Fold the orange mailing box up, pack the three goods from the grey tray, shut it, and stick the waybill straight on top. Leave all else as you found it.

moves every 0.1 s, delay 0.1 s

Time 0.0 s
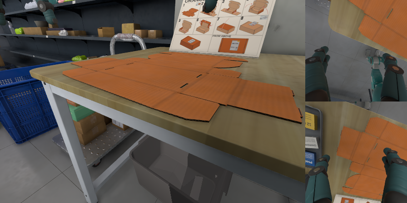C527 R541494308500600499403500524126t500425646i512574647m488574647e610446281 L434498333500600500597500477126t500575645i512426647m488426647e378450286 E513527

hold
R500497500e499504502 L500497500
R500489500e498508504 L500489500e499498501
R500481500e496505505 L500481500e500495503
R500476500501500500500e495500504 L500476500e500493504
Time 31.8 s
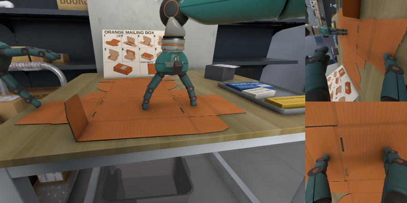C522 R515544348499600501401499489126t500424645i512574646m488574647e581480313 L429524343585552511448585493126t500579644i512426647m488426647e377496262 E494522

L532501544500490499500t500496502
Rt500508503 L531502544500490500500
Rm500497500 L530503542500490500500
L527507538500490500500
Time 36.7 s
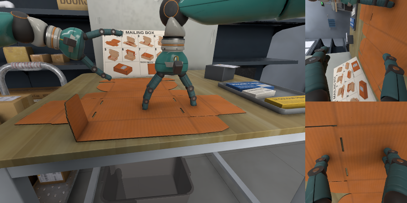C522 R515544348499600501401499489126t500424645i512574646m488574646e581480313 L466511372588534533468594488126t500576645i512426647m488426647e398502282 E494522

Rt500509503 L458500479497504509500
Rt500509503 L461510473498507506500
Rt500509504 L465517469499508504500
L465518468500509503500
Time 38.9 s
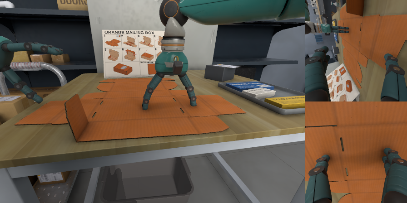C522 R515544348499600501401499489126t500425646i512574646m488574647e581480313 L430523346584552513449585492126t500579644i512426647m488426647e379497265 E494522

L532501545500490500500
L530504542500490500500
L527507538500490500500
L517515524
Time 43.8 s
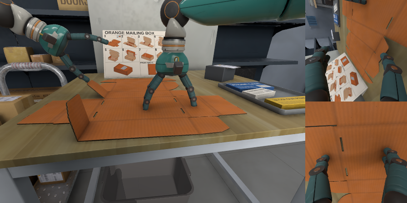C522 R515544348499600501400499490126t500424645i512574647m488574647e581481313 L455514372578555530448584482117t500561650i512426647m488426647e394493284 E494522

Ri500496501m500499500 L527500505t500504499
Rt500508503i500496501 L524500504501500495500t500511498
L521501503501500494500t500514497
L518504502502500492500t500515496
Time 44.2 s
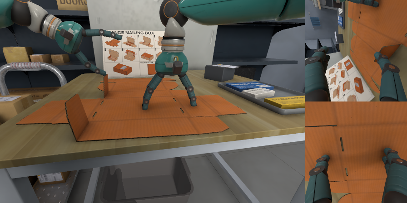C522 R515544348499600501401499490126t500424645i512574646m488574646e581480313 L465513373580551530452586483114t500557650i512426647m488426647e397494285 E494522

L516507501503500491500t500516495e504515497
L513512500503500490500t500516494
L510514500503500490500t500517494
Rm500499501 L507518500503500490500t500516493
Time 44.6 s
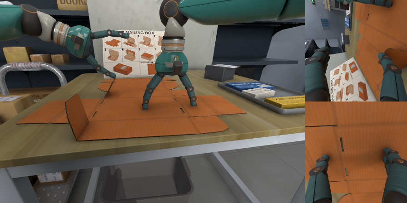C522 R515544348499600501401499490126t500424645i512574646m488574646e581480313 L473515373587538532464592487126t500571647i512426647m488426647e401503284 E494522

Ri500496502 L507517501503500490500t500508496
L506520500503500492500
L503517501502500494500t500501499
L497497501500500498500t500499501
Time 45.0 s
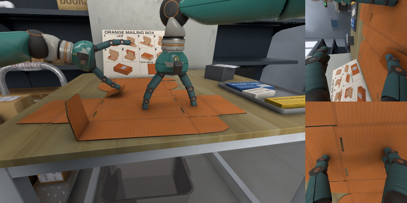C522 R515544348499600501401499490126t500424645i512574646m488574647e581480313 L476522372591525534476597492126t500582642i512426647m488426647e405511281 E494522

L489477501498500504500t500497502
L481470501498500507500t500496502
Ri500495502 L474476499497500508500t500496502e479472501
L465483494496500510500t500496502
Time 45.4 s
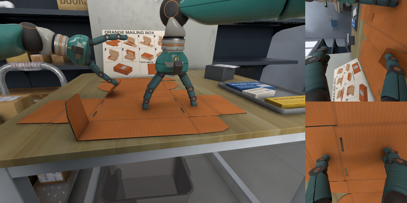C522 R515544348499600501401499490126t500424645i512574646m488574647e581480313 L471514372590529533472596490126t500579643i512426647m488426647e401506282 E494522

Rt500509502 L458488487496500512500
L458500479497503509500
L462510473498507505500
Rt500509503 L464518470498509503500
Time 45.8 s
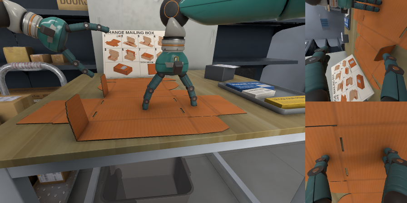C522 R515544348499600501401499490126t500424644i512574646m488574647e581480313 L453510365585545529457589486126t500575645i512426647m488426647e387497275 E494522

Rt500509504 L464519469499509503500e481500479
Rt500510504 L465519468499509503500e481498478
L467519469499509503500
Rt500510504 L469520471499508503500
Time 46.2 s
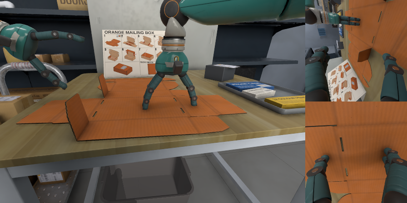C522 R515544348499600501401499490126t500424645i512574646m488574647e581480313 L440517352586548519453588490126t500575645i512426647m488426647e381497268 E494522

L472522474499507503500
Ri500495503 L482524484499505502500
Rt500511504 L493525495
L499518501
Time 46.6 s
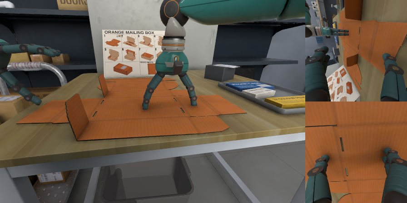C522 R515544348499600501401499490126t500424645i512574647m488574647e581480313 L428526341585551510449586495126t500575645i512426647m488426647e377499261 E494522

hold
Ri500494502m500498501
Rt500511504 Lt500504498
Ri500494501 Lt500505498
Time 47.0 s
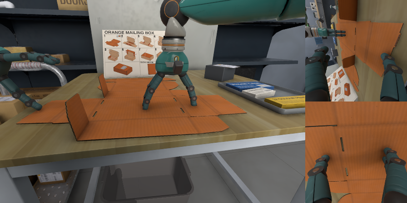C522 R515544348499600501401499490126t500424645i512574647m488574647e581480313 L428529341585552509448585495126t500571647i512426647m488426647e378499261 E494522

Lt500506498
Rm500498500 L500504501t500507498
Rt500511505 L493503502t500507497
L487502502500501499500t500508496
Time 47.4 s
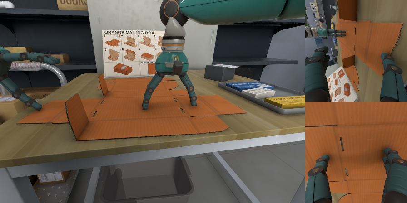C522 R515544348499600501401499490126t500424645i512574646m488574646e581480313 L428528341585552509448585495126t500571647i512426647m488426647e377499261 E494522

Rt500512505 L489501502t500509496
Rm500498501 L497502502
Ri500494503 L508501503t500503499
L514502504t500502499
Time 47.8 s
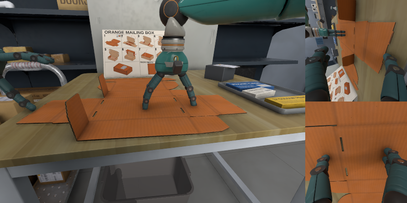C522 R515544348500600501401500490126t500425646i512574646m488574646e581480313 L425528341585552509449586495126t500577645i512426647m488426647e378499262 E494522

Rt500511503 L513502503
L508502502t500499500e500499501
L506503502t500497501
Lt500496502
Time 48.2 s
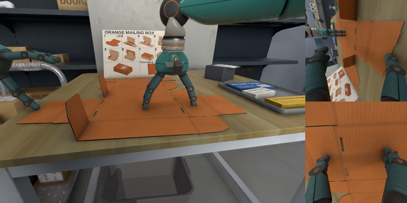C522 R515544348499600501401499490126t500425645i512574647m488574646e581480313 L428528341584553509447585495126t500580643i512426647m488426647e378498262 E494522

Rm500498502 L505503502t500494503
L505502502t500493503
L505501502t500492504
L505500502t500491504
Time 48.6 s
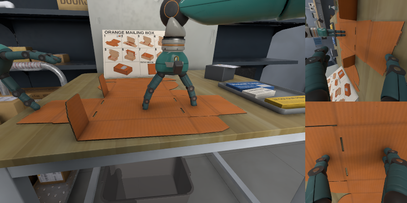C522 R515544348499600501401499490126t500425645i512574647m488574647e581480313 L428528341584554509447584495126t500581643i512426647m488426647e378498262 E494522

L505499502t500490505
Rt500511504i500493502 L505497502t500488505
Rm500497500 L504494501t500487505
L504491501t500486506
L507488502t500485506
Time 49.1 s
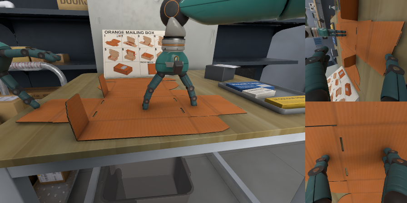C522 R515544348499600501401499490126t500424645i512574646m488574647e581480313 L428526341584554509447584495126t500580644i512426647m488426647e378497262 E494522

L510485502t500485506
L514482503t500484506
L520481503t500483506
Ri500493503 L525483503t500482506
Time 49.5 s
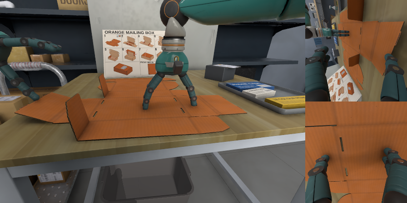C522 R515544348499600501401499490126t500424645i512574646m488574646e581480313 L431518342583555509445584495126t500580643i512426647m488426647e377494263 E494522

Rt500512505 L529487504t500480506
L532494504t500479507
Ri500494503m500498501 L534500504t500479506e507509506
L531506504500501492500t500489503e507512504
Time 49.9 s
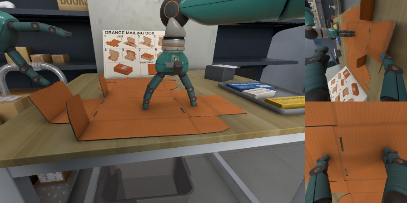C522 R515544348499600501401499490126t500425646i512574647m488574646e581480313 L441513343583555509445583495115t500559650i512426647m488426647e378493266 E494522

L524505504500500490500t500502500
L518504503500500490500t500509499
Ri500493503 L513501503500500491500t500512498
Rm500497502 L502484502500500495500t500514496
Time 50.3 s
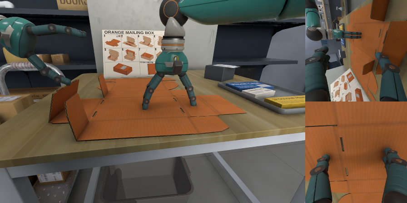C522 R515544348499600501401500490126t500425646i512574647m488574646e581480313 L448513343588547509454589496116t500559650i512426647m488426647e380497267 E494522

Rt500510504 L490470500500499501500t500514495
Rt500510503 L475474499500499504500t500510496
Ri500493502 L464491498499500505500t500505498
L460509498499500504500e491491491
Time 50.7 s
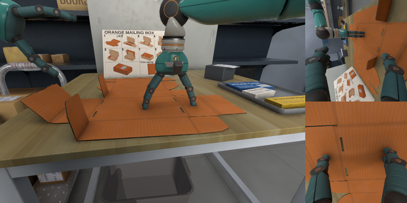C522 R515544348499600501401499490126t500425646i512574647m488574647e581480313 L442504343587548509452588496126t500574646i512426647m488426647e378493266 E494522

Rt500510503 L462521498499500503500e493497490
L468534498e497506492
L478541499
L497543502
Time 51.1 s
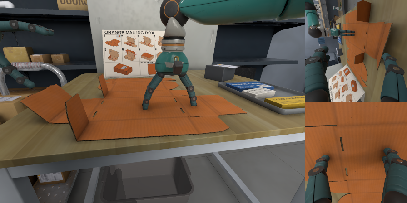C522 R515544348499600501401499490126t500424645i512574647m488574647e581480313 L427514341585551509449586495126t500575645i512426647m488426647e376492263 E494522

Rt500510504m500498501 L513538503
Rm500498500 L514523503
hold
hold
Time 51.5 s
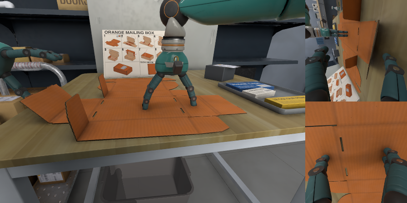C522 R515544348499600501401499490126t500424645i512574647m488574647e581480313 L430527341586551509449586495126t500575645i512426647m488426647e378499262 E494522

hold
Rt500511504
L500501502
L500502503
hold
Rm500498501
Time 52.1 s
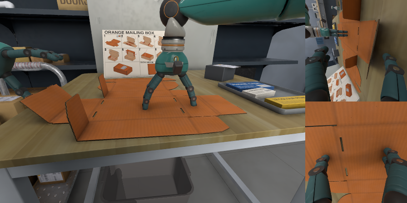C522 R515544348499600501401499490126t500424645i512574647m488574646e581480313 L430527342585551509449586495126t500575645i512426647m488426647e379499263 E494522

hold
hold
L514503504
L528502506
L532489505
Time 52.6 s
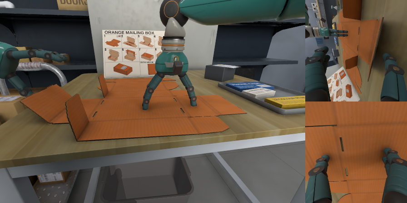C522 R515544348499600501401499490126t500424645i512574647m488574646e581480313 L436527343586551509449586495126t500575645i512426647m488426647e380500264 E494522

L528475504e500490508
L525467504500500500500
L527466504
L531469504t500497501
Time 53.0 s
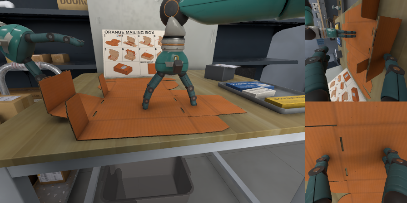C522 R515544348499600501401499490126t500424645i512574647m488574646e581480313 L446516344585552509448586495126t500578644i512426647m488426647e380496267 E494522

L535474504t500496502
L539482505
L541489505t500496502
L542497505e515500516
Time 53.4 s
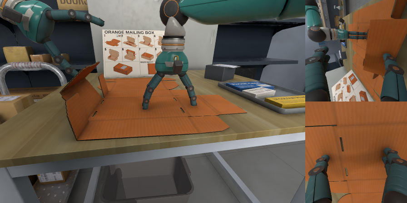C522 R515544348499600501401499490126t500424645i512574646m488574646e581480313 L461506345585552509448585495126t500576645i512426647m488426647e384493273 E494522

L541503505t500497501e516502515
L536508505e516506513
Rm500498502 L529512504e514508510
L525515504500500499500t500501500e513509508
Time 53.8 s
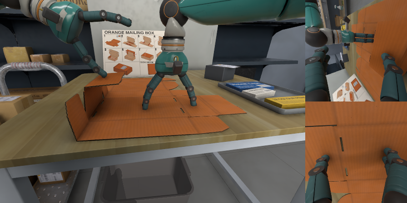C522 R515544348499600501401499490126t500424645i512574646m488574647e581480313 L478508347585552509448585495126t500572647i512426647m488426647e392495280 E494522

R501510498 L521512504e511506507
R503495499499500499500t500511504 L511488503500500502500t500502499
R506478502499501501500m500497501 L502462501499500507500t500502499
R509471510500502508500i500497502m500498500 L498452499498500515500t500502499
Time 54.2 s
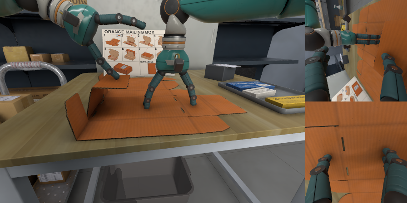C522 R516542347500600500400500490123t500432648i512570648m488573648e582480313 L484505347584554508446584495126t500573646i512426647m488426647e395495282 E494522

R512475517501504516500t500494498i500504499m500501499 L498462497498500523500t500502499
R514485522500505522500t500491497i500505498 L504487497497500528500
R514489526500505524500i500504498m500502499 L511511497497500530500
R514491527500505525500t500495498 L515525497497500531500
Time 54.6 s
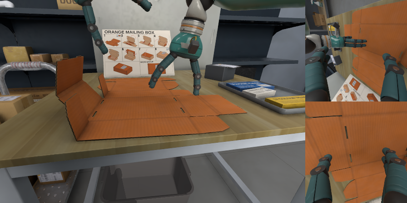C522 R521532357471596501404471497126t500427647i512572647m488573647e595479308 L484497346556583506417556492126t500576645i512426647m488426647e403473293 E494522

R514491527501505525500 L516529496497500531500
R515491527501505524500 L516531496497500531500e547482519
R515491527501505524500i500501500 L515533497497500530500e550486516
R515491527501505525500 L511537498498499523500e542498512
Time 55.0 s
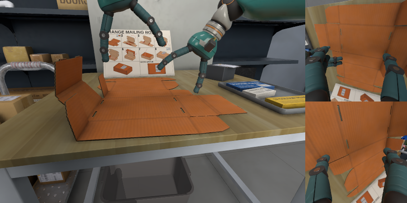C522 R526528367443582505418442503126t500425646i512573647m488574647e601484304 L489508345519598502402519491126t500576645i512426647m488426647e417467300 E494522

R514493526501505524500 L507543498499499514500e525511506
R511496524501505523500 L501548499499500506500
R509500521501505520500 L498550499
R506511513500503512500 L498551500500500500500
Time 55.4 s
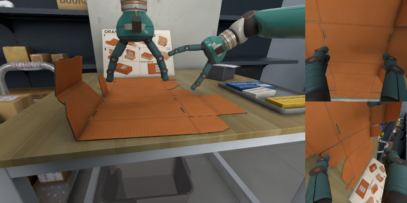C522 R531525379417555512446416507126t500425646i512574647m488574647e601494301 L491529344500600500400500490126t500576645i512426647m488426647e429473303 E494522

R502518505 L499548500
R500514500 L499539500
R500508499 L499529500
L500516501
